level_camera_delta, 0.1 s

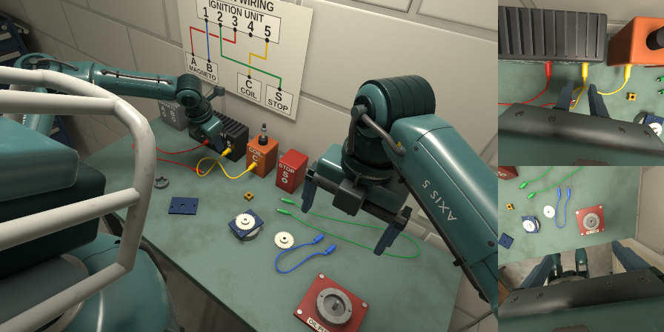R 153 379 265, 0 100 0, 80 0 -61, 110. L -81 570 673, 24 95 21, 66 0 -75, 28. Base. Camera 665, 2 70 71, 100 -3 0

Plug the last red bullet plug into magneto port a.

R500500500 L476495494500534499500 B500500500
